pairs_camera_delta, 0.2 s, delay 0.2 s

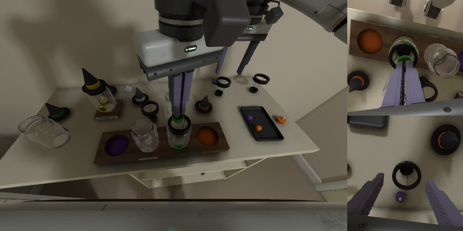R 230 -187 482, 1 61 79, -100 1 0, 80. L 12 -15 289, 0 61 79, -90 35 -27, 5. Base. Head 0 52. Camera 1307, 0 -61 -79

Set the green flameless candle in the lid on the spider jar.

R: position x=-1 y=+0 z=+0 | L: position x=+4 y=+3 z=-1 rotation rx=-0.5 ry=+0.2 rz=-0.4 grip=-5 | base forward=+0 left=+0 turn_left=+0.0 | head pan=-0.1 tilt=-0.1
